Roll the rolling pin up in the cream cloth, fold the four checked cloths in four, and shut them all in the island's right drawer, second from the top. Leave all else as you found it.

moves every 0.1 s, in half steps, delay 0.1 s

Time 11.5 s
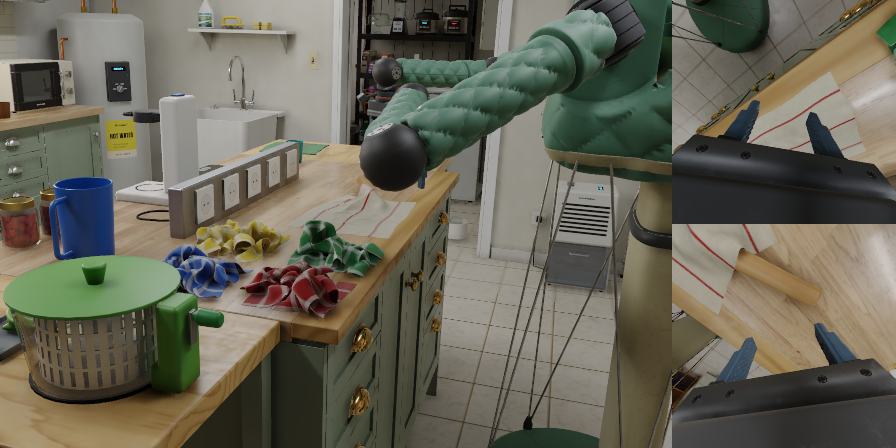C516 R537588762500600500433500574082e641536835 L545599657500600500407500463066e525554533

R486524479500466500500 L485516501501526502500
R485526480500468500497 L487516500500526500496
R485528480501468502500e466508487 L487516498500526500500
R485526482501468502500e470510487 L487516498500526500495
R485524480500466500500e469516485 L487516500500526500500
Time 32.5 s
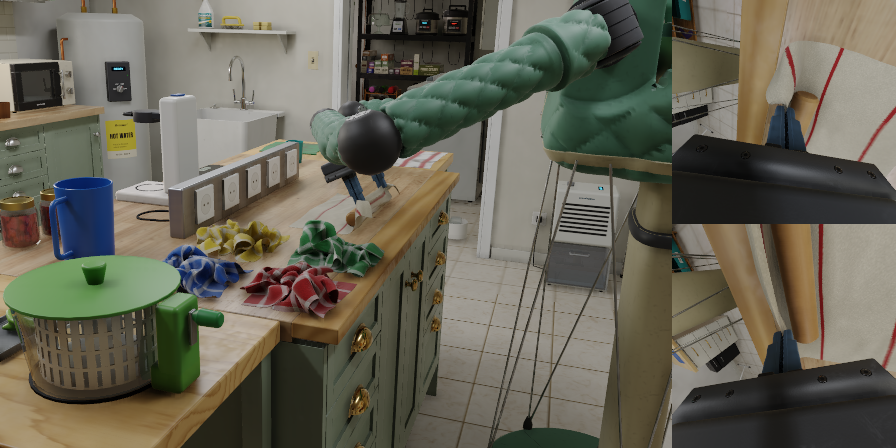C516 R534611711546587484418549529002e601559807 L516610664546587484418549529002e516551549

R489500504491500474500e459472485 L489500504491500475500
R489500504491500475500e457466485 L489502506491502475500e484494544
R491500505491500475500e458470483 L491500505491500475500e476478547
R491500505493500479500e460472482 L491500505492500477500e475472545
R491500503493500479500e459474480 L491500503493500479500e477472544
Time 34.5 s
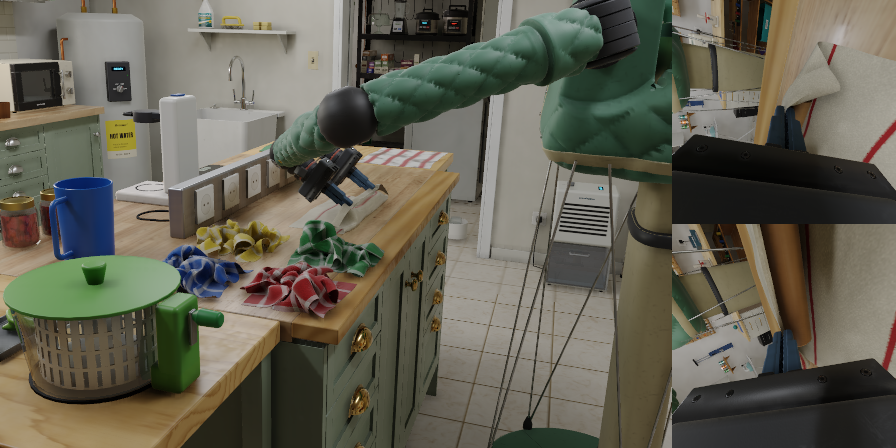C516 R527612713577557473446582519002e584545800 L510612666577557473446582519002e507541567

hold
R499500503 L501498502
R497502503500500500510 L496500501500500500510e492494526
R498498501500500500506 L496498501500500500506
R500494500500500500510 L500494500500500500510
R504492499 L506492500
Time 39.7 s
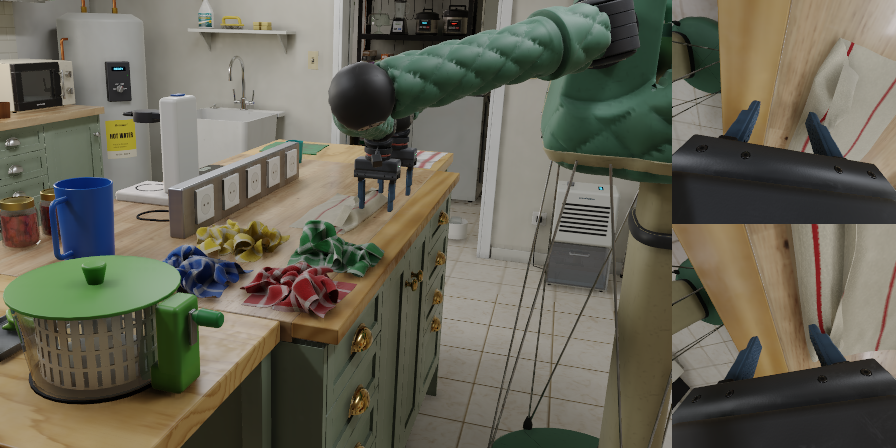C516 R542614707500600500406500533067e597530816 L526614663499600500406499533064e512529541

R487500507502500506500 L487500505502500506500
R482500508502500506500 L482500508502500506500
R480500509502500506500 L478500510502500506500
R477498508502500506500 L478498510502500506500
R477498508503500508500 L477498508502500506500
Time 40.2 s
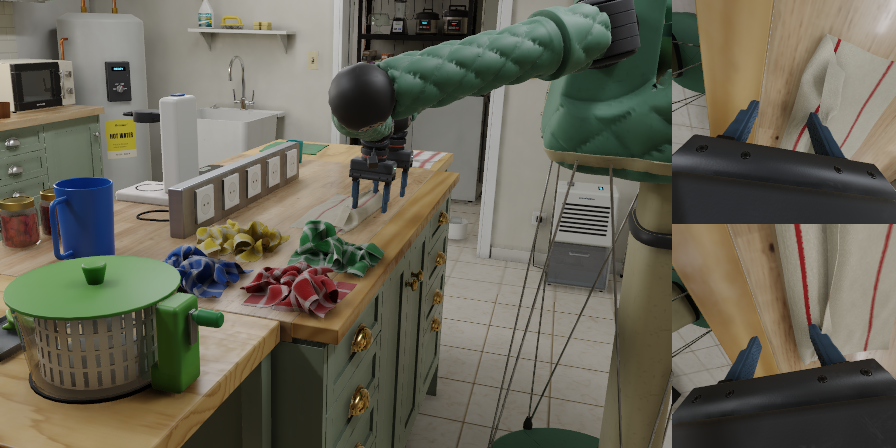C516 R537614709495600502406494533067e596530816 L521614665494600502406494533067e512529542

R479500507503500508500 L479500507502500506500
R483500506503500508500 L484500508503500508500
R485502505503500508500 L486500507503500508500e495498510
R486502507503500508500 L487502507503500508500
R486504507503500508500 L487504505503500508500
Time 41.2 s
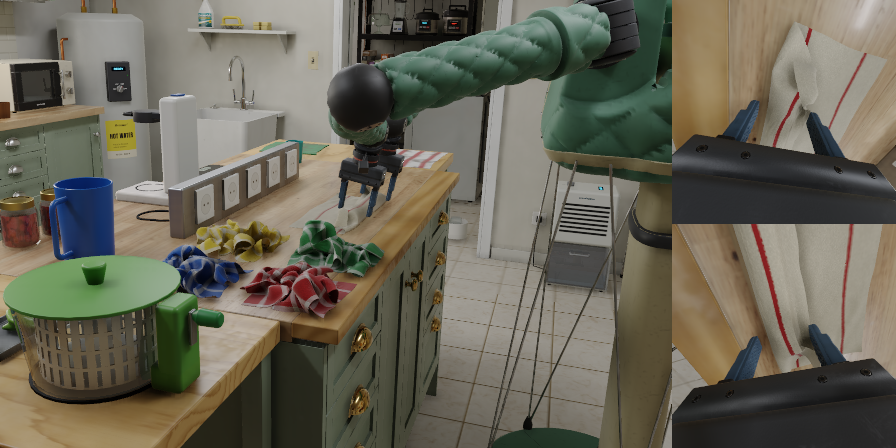C516 R529617711484598506407483533067e595530815 L513617668484599506407483533067e511530543

hold
hold
hold
R502506499501500504500 L500504500501500504500
R500512500502500506497 L500512500503500508497
R500514500503500508500 L500514500503500508500
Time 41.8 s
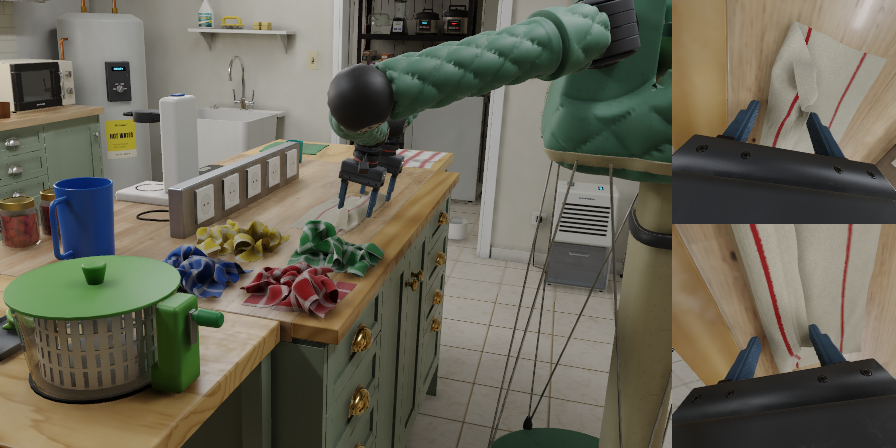C516 R529618711482598507407481533067e595530815 L513618668482598507407481532067e511530543

R499510503503500508495 L499510503503500508495
R501508502503500508500 L499508503503500508500
R501506502503500509493 L500506500503500509493
R500502500503500509500 L502502499503500509500
R500500500504500511493 L502500499503500509492
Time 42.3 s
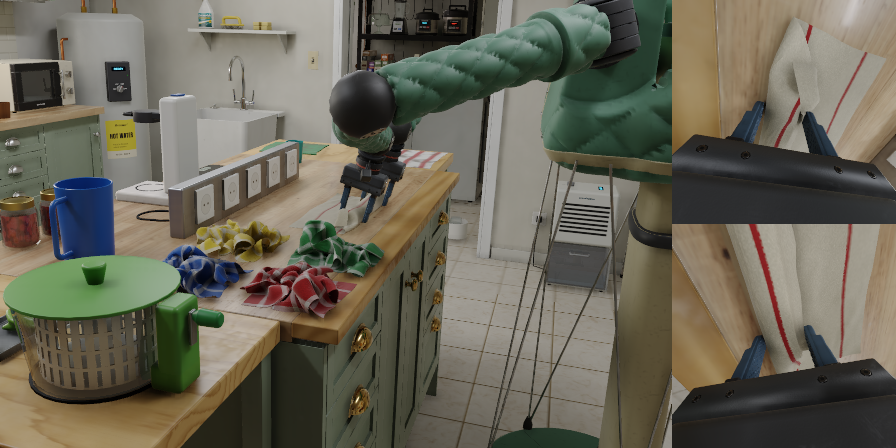C516 R528621712475596509409474532055e596533815 L512621668475596509409474532055e512533543

R500498500504500511500 L501498502504500511500
R503498501504500511500 L501498502504500511500
L503498501503500508500
hold
hold
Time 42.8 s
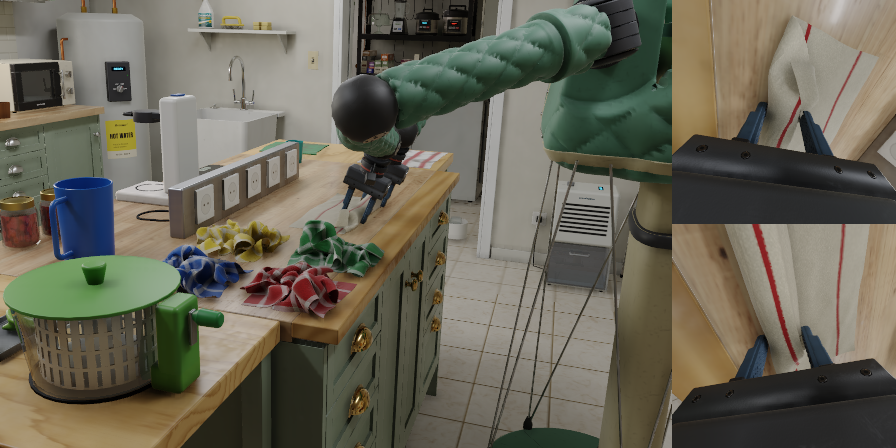C516 R528621712468594512411466531048e596534815 L512621668468594512411466531047e513534542

R500498500500500500493 L500496500498500501493
hold
L503496501500500500500
hold
hold
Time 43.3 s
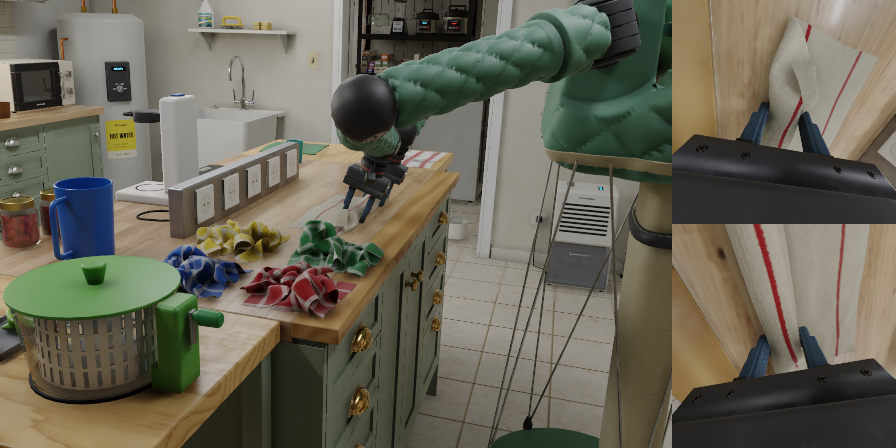C516 R527621712468594512411466531042e596534815 L512621668468594511411466531042e513534542

R504496499500500500494 L503498501500500500493
hold
hold
R502498499
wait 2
R502494499497498491500 L500494500497500491500
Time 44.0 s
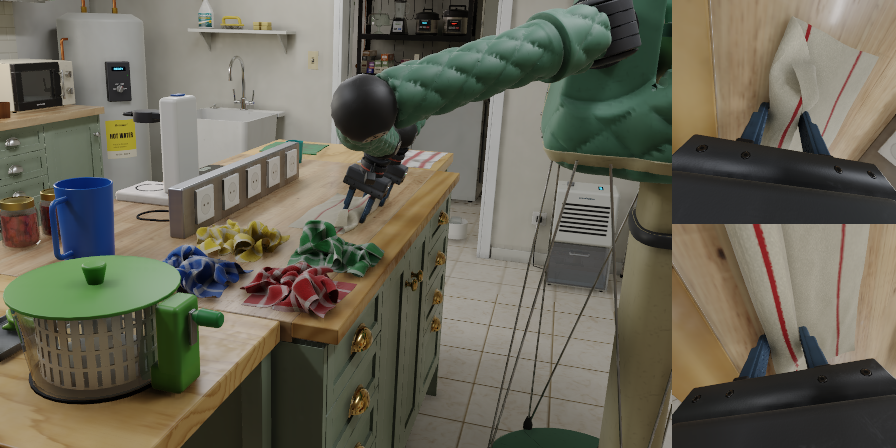C516 R528621712468594512411466532041e596534815 L512621668468594511411466532042e513534542

R501492502493498479500 L498492501493500479500e489484517
R499490503491498474500 L497490503491498474500e486480520
R499492503491498474500 L499492503490498472500e488486519
R498490501489498474500 L498490501490500472500e490490519
R500490500488500472500 L498490501491500474500e490494520
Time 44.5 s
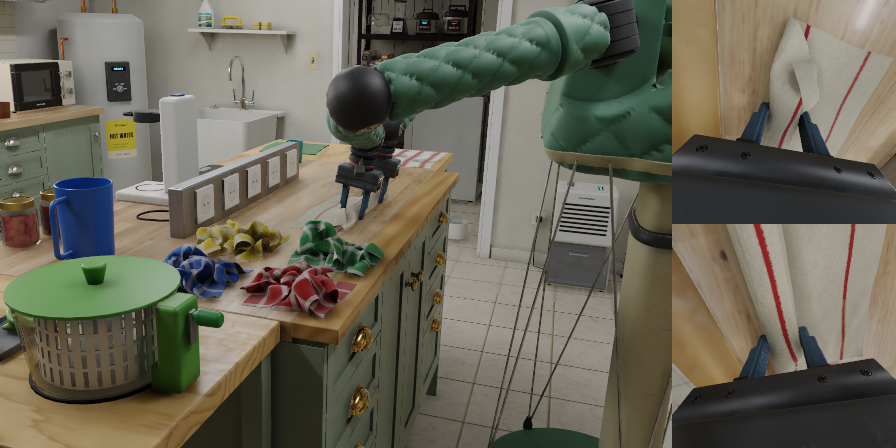C516 R527620712487599505407486533041e595531815 L511620669487599505407486533042e511531545

R502492499490500472500 L500490500491498474500e490496525
R500492500491498474500 L501492502490498472500
R498492501491498474500 L499492503491500474500
R498494501491500474500e480500484 L497492503491500474500
R500494500491500474500 L498494501491498474500
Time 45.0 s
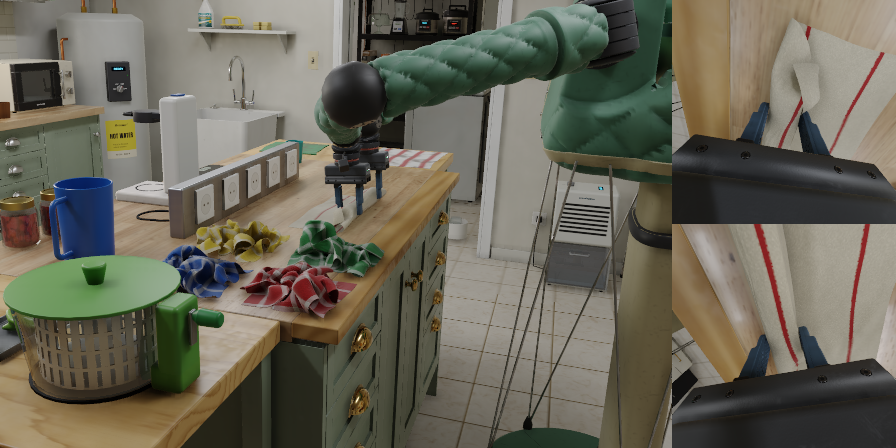C516 R526618712512599496406513533041e592530813 L510618669512599496407512533042e509529549

R500494500491498474500 L499494503491500474500
R501496502491498474500 L499494503491500474500
R498496501489500474500 L499494503491498474500
R498496501489500474500 L500498500491498474500
R500496500491500474500 L499498503491500474500
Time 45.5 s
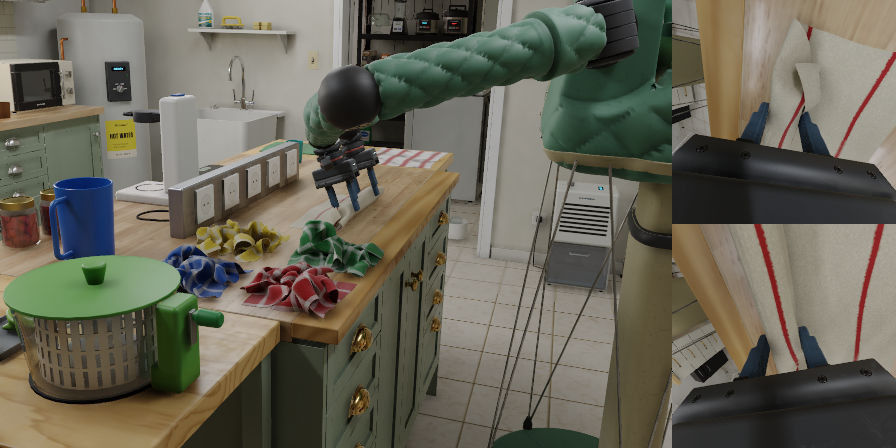C516 R525618713536592487413538531041e589532810 L509618669535593488413538531042e507531555

R501496502491500474500 L499498503491500474500e492516543
R498498501491498474500 L498498501490500472500
R498500501491498474500 L498498501491498474500
R498498501491500474500 L498498501491500474500
R499498503491500474500e476520468 L499498503491500474500
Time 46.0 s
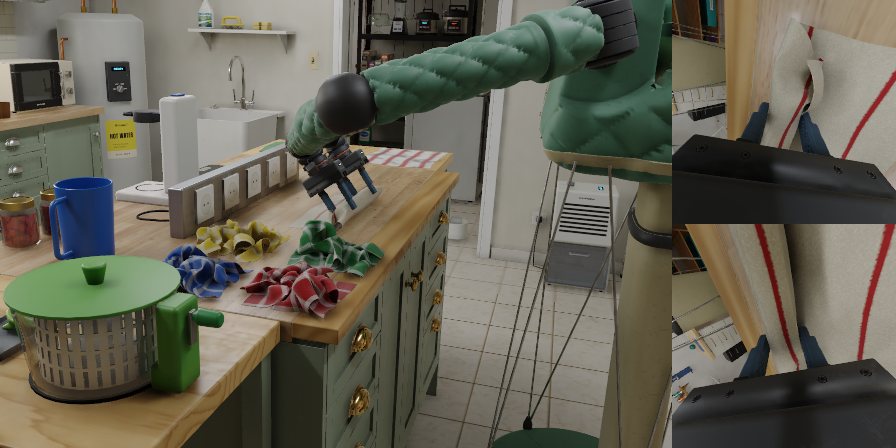C516 R524618713557579480425561527041e585537804 L508618669557580481425560527042e506534562

R501500502491500474500 L501500502488500472500
R500500500489500474500 L500500500488500472500
R500502500490500476500 L498500501491500475500
R498498501495500485500 L498498501495500485500
L503500501498500494500
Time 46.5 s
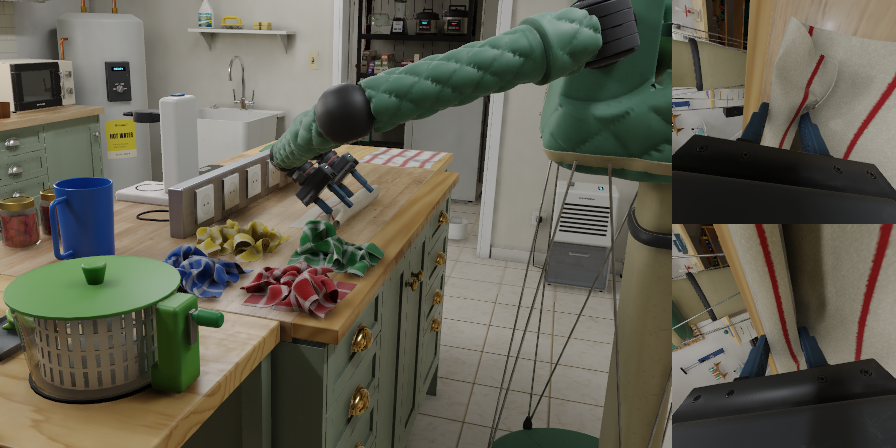C516 R523618713574561473442579521041e580543798 L507618670574562474442578521042e506540571

hold
hold
R504500499502500506510 L504500499501500504510
R506498498503500508507 L506498498502500506507e497496510
R506496500503500509500 L506496500503500508500
R506500500503500509503 L506500498503498508505
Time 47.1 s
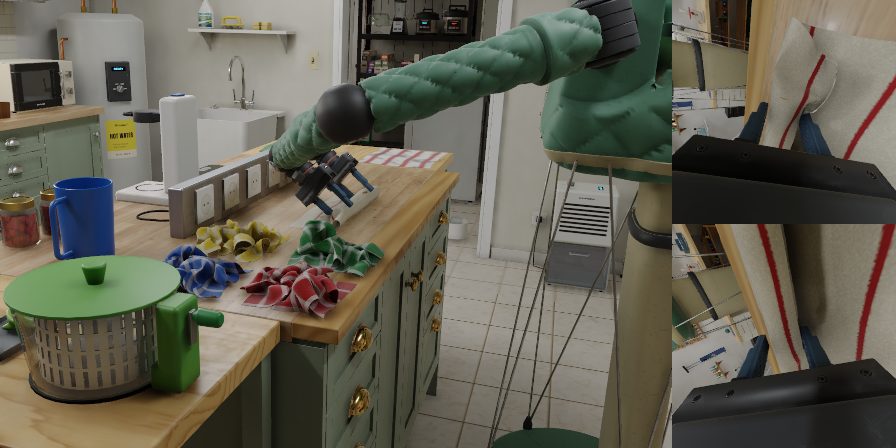C516 R523617713573563474441578521051e580542798 L507617670573563474441578521049e506539571

R504498501503500509500 L504496499503498509500
R503496501503500509508 L504496499503500509507
R501496502505500515500 L502500499505500515500
R500502500508500523500e500486506 L500500500508500523500
R498502501509500526500 L498502501509500526500
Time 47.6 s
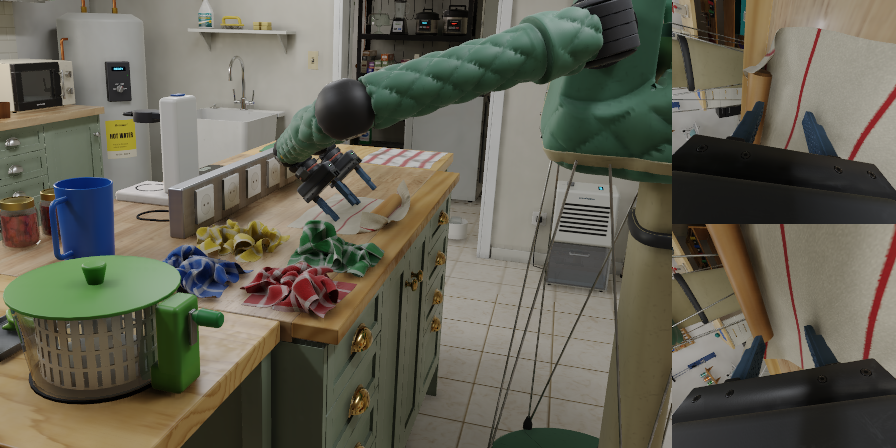C516 R523618713566572477432570524056e583539802 L507618670566571477433570524055e506536566

R498500501509500526503 L499500503509500526504
R499500503509500525500 L499500503509500526500
R499500503509500526500 L498500501509500526500
R498502501511500530500 L498500501511500530500e499482485
R498502501511500532500 L498502501511500532500
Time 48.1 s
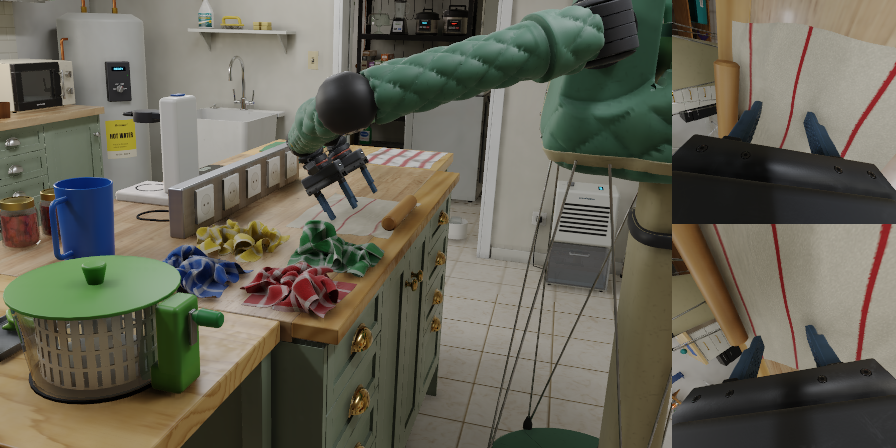C516 R522619714549586483419552529059e585535806 L506619670549585483420552529059e506534561

R501502502512500534500e506484511 L498502501512500534500
R503502501512500534503 L502504499512500534503
R502502499512500534500 L502502499512500534500
R504504499511500532500 L504502501511500532500
R506504498511500532500 L504502501512500534500
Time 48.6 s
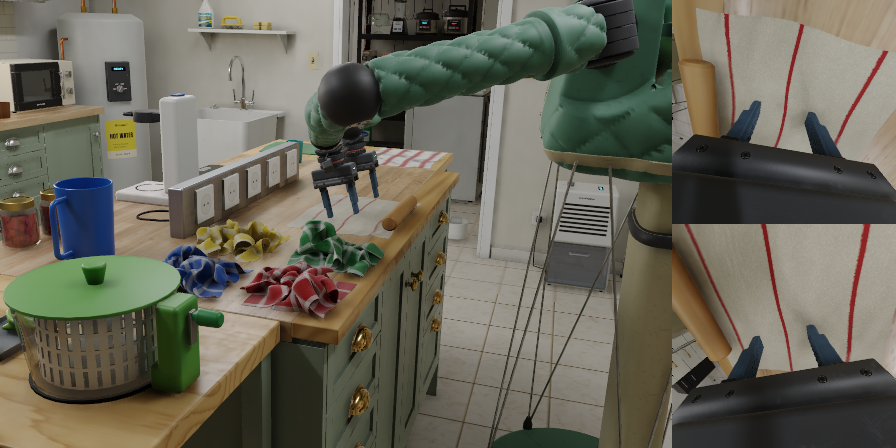C516 R522620714521598493408522533062e589530811 L506620670521598493408522532062e507529553

R506502500511500532500 L506502498511500532500
R504500501507500521500 L506500498507500521500
hold
hold
hold
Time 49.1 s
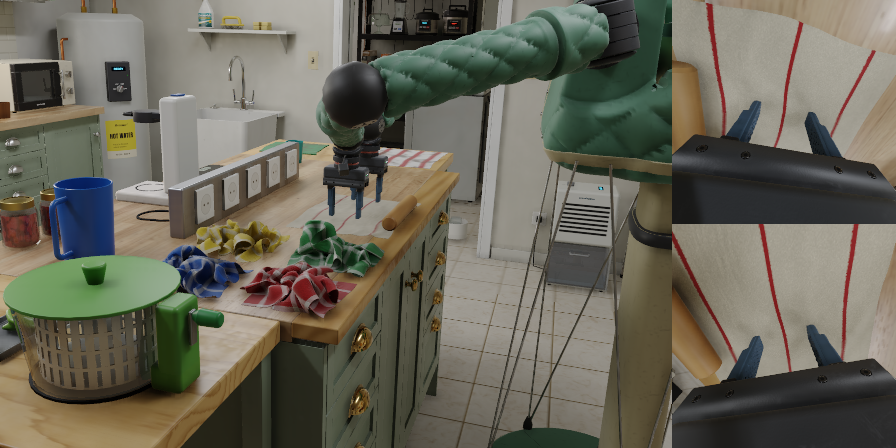C516 R523621714500600500406500533062e592530813 L507621670500600500406500533062e509529549

R508476497e496490499 L510476499
R515452495e498476505 L520454495
R523448492 L526448491
R530462489 L534462488e498482494
R543476485 L546476486
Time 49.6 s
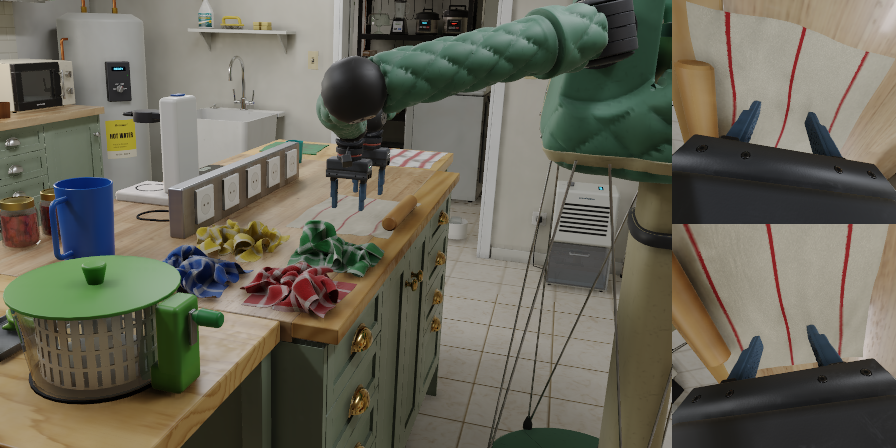C516 R525614713500600500406500533062e592526814 L509614669500600500406500533062e509526547

R555486483 L557486482
R569492478 L570492476
R577494473e511510507 L577494473
R576494474e508508504 L574494476
R566498477e505508502 L565496479
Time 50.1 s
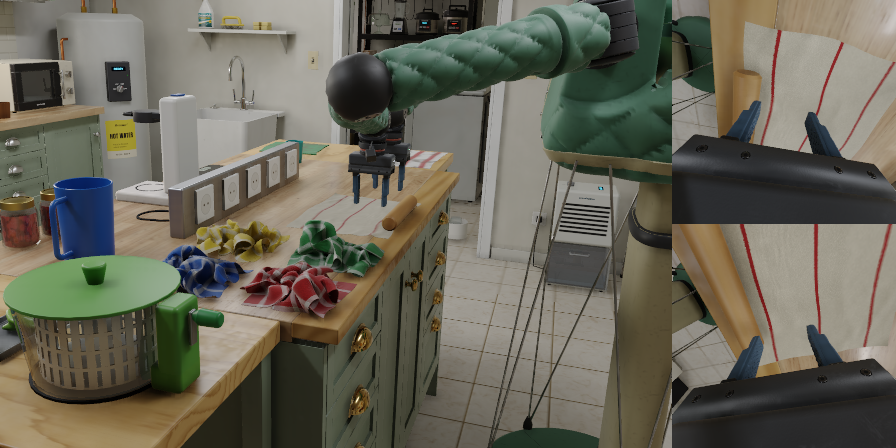C516 R542610707500600500406500533062e596526817 L527610663500600500406500533062e511526541

R548502485 L547502483
R533508491 L532508489
R521512493 L521512493
R515516495 L516516497
R510518499 L510520499
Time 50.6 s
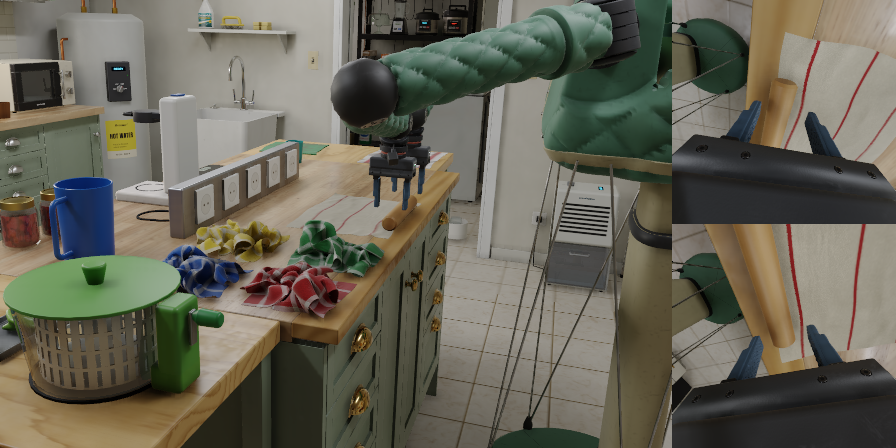C516 R551612703500600500406500533062e597529817 L536612659500600500406500533062e513528539

R506522500 L506520500
R503524501 L502522499
R502526499 L502524499
R502528499 L502528499
R502528499 L503528501e498512513
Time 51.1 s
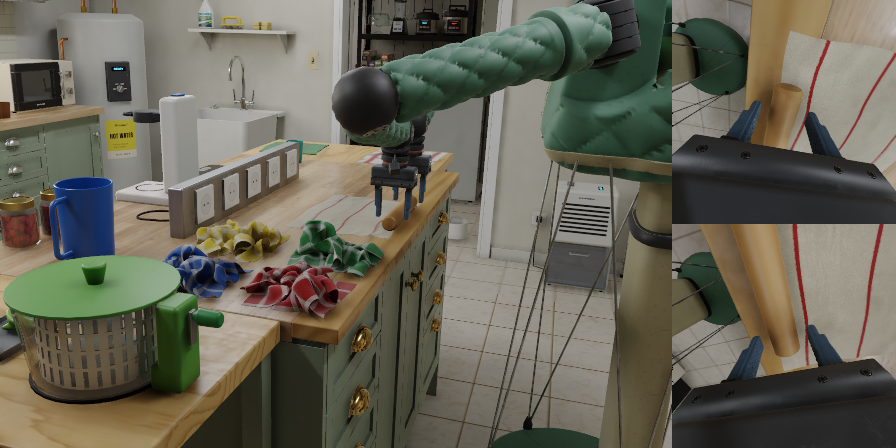C516 R552619703500600500406500533062e597533816 L537619659500600500406500533062e513532540

R502516499 L503518501
hold
hold
hold
R503498501
hold
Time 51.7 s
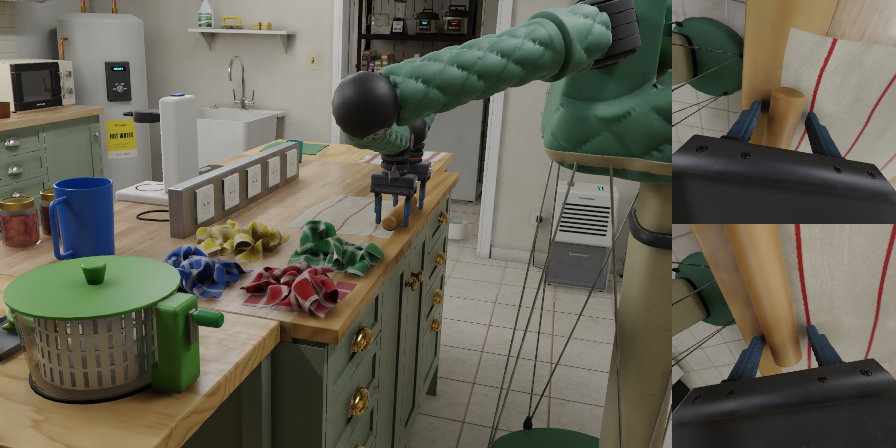C516 R552622703500600500406500533062e597534815 L537622659500600500406500533062e513533541

hold
R503498501
hold
hold
hold
R503498501500500500491 L502498499500500500491
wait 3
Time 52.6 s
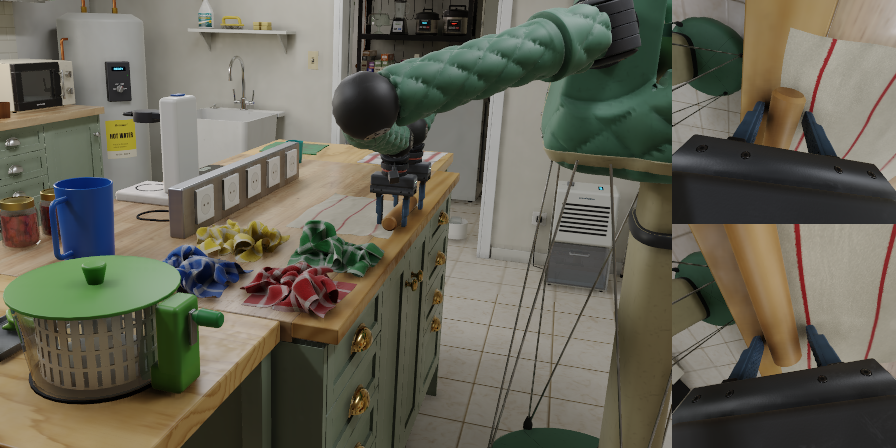C516 R552623704500600500406500533053e598534816 L537622659500600500406500533053e513533541

R502496499501500502491 L503498501500500500491
hold
hold
hold
R502498499500500500491 L502496499500500500491
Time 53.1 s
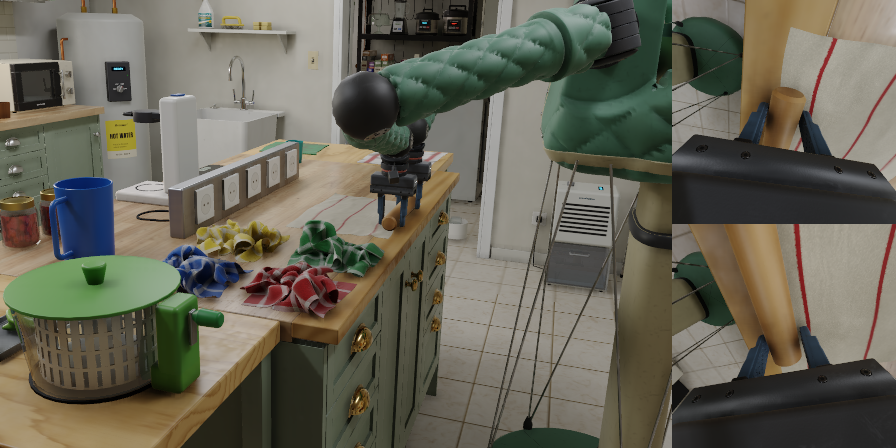C516 R552622703500600501406500533044e598534816 L537622659500600500406500533044e513533541

hold
hold
L503498501
R503498501500500500494 L503498501500500500494
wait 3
R500494500 L500492500
R498488501 L498488501
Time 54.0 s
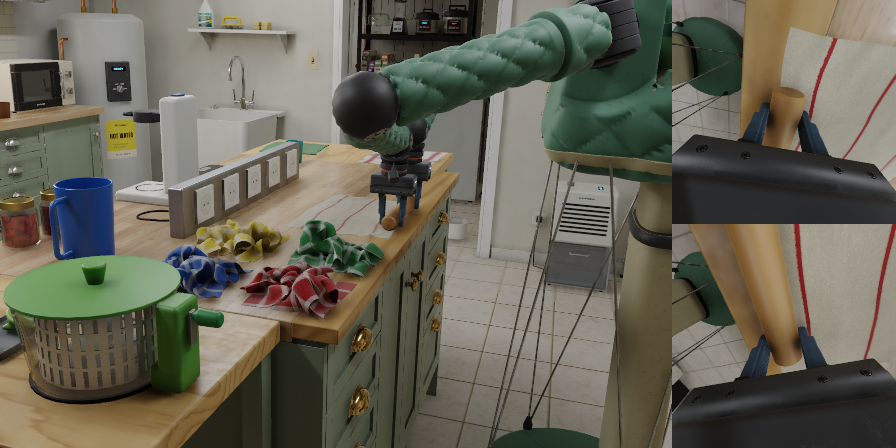C516 R552622703500600500406500533039e598534816 L537622659500600500406500533039e513533541

R495488504 L495486504
R491490505 L491488505
R484494508e493490498 L482492508
R474496509e488488496 L472496510
R462496513 L460496514
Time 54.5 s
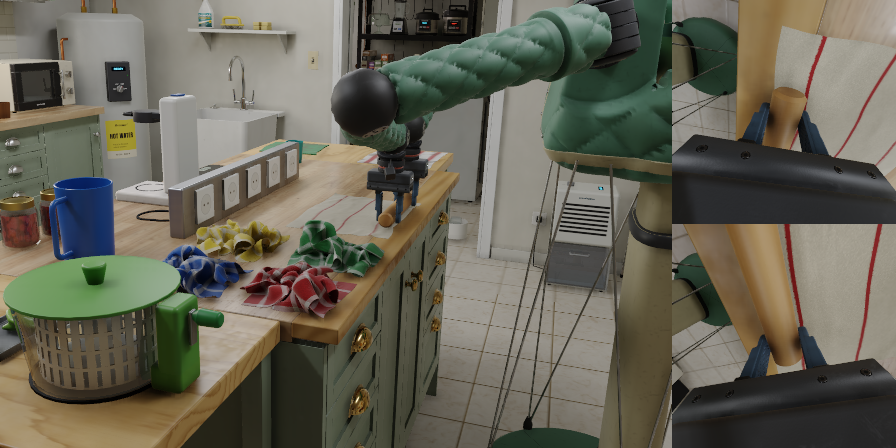C516 R549621705500600500406500533039e597533816 L534621660500600500406500533039e513532541

R453496517 L451496517
R450496520 L448496520
R453498518 L450496520
R463496515 L459496516e489492523
R472496512 L470496512
